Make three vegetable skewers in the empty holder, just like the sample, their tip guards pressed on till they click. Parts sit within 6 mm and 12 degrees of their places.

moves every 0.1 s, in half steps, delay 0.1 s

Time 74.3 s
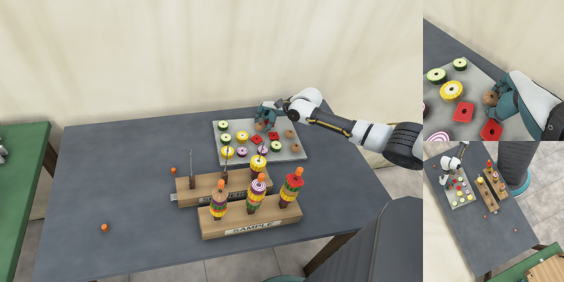C550 R556686436469594485457500590024t515519624i515573625m506543574r490540566l479539560e627622357

Rt500499500i500499500
Rt500504499i500496499m500500499l500500499
Rt500509498i501491498m500500497r500500497l500500498
R499494496t501511498i501490498l501500497
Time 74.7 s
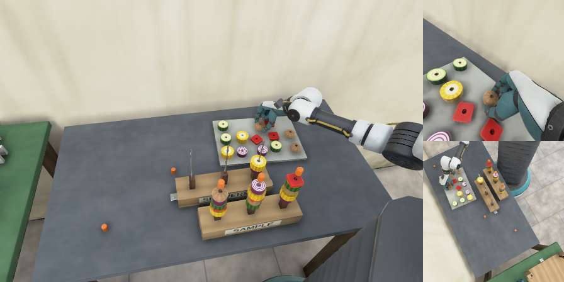C550 R556686436469594485457500590022t515520624i515571625m506543574r490540566l479539559e628622357

R498478494t501509499i501492499m500500497r500500497
R498456488500496500500t501508499m500500497r500500497l501501497
R495428472500490500500t501507499m500500497
R492410454500484500500i501493499m500500497r500500497l500500498
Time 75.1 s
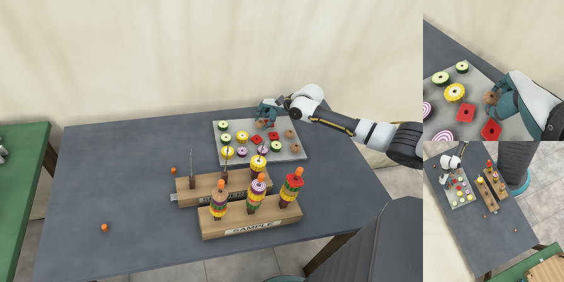C550 R555681434469594485455500589020t515522624i515570625m506544570r490540562l479540556e630621357

R488402441500480500500t501506499i501494499m500500497r500501497l500500498
R485402431500476500500t500506499m500500497
R483406426500474500500l500501498
R482410422498472501500m500501498r500501499
